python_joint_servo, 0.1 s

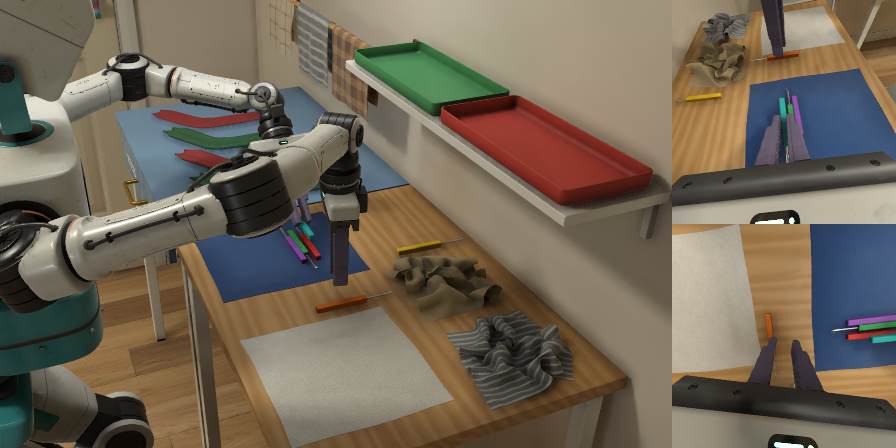R joints 113 25 -113 81 -68 81 -115, 527 -142 834, 0 0 -100, 26 97 0, 26. L joints 92 41 -95 82 -48 59 -63, 536 64 831, 0 -73 -68, -100 0 0, 10. Torso joints 200. Base. Camera 96 -1138 1554, 34 80 -50, 92 -39 0
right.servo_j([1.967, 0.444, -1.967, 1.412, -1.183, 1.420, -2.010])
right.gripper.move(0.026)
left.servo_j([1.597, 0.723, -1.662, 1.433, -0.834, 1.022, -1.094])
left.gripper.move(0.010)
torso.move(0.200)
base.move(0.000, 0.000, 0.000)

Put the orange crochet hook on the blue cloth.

right.servo_j([1.955, 0.475, -1.963, 1.423, -1.202, 1.421, -2.125])
left.servo_j([1.610, 0.700, -1.689, 1.442, -0.826, 0.987, -1.082])
left.gripper.move(0.007)
